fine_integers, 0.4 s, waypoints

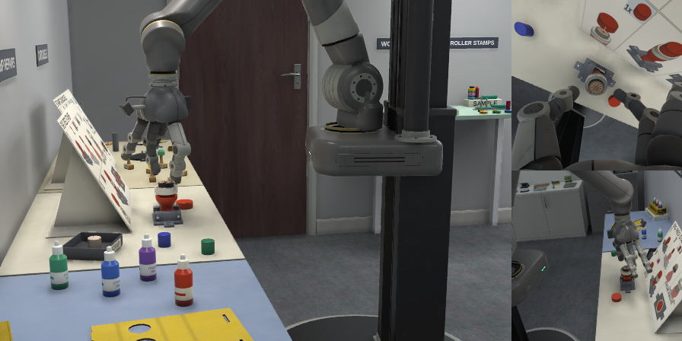R 488 193 116, 1 -2 -100, 61 -79 2, 61, tips 0 -43 176, 30 125 157, 0 41 178, -30 124 157. Camera 297 1642 399, 0 -98 -20, -100 0 -1
48836,19271,11577,29549,10013,88,6141,0,-4344,17556,3034,12493,15682,0,4127,17782,-3034,12447,15699

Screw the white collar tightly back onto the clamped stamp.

48802,19317,12646,23486,20702,208,6176,0,-4409,17560,3034,12474,15716,0,4164,17787,-3034,12465,15681
